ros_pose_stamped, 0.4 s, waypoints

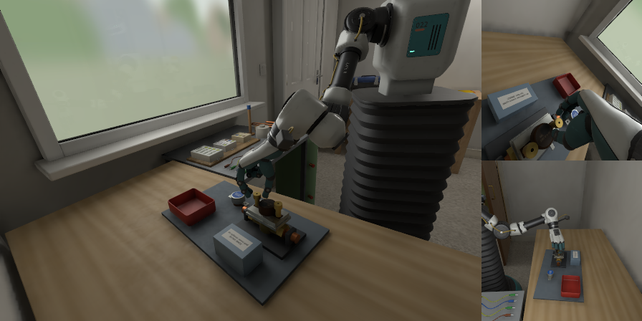R 507 -447 118, 0 1 -100, -6 -100 -1, 26, tips 15 26 125, 23 67 125, 6 68 125, -10 40 66, -21 39 60. Base. Camera 962 -325 412, -87 -30 -40, -29 95 -8
pose: {position: {x: 0.5066, y: -0.4469, z: 0.1181}, orientation: {x: -1.000, y: 0.028, z: -0.001, w: 0.004}}
gripper: {position: 0.0262}
thumb: {thumb_x: 0.0150, thumb_y: 0.0262, thumb_z: 0.1246}
index: {index_x: 0.0233, index_y: 0.0672, index_z: 0.1251}
middle: {middle_x: 0.0064, middle_y: 0.0675, middle_z: 0.1251}
ring: {ring_x: -0.0097, ring_y: 0.0400, ring_z: 0.0664}
little: {little_x: -0.0214, little_y: 0.0389, little_z: 0.0600}
base: {forward: 0.0000, left: 0.0000, turn_left: 0.000}

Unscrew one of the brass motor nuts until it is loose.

pose: {position: {x: 0.5067, y: -0.4460, z: 0.1136}, orientation: {x: -1.000, y: 0.030, z: -0.001, w: 0.004}}
gripper: {position: 0.0186}
thumb: {thumb_x: 0.0150, thumb_y: 0.0332, thumb_z: 0.1246}
index: {index_x: 0.0233, index_y: 0.0632, index_z: 0.1251}
middle: {middle_x: 0.0064, middle_y: 0.0625, middle_z: 0.1251}
ring: {ring_x: -0.0098, ring_y: 0.0399, ring_z: 0.0662}
little: {little_x: -0.0208, little_y: 0.0390, little_z: 0.0593}
base: {forward: -0.0001, left: 0.0005, turn_left: 0.000}
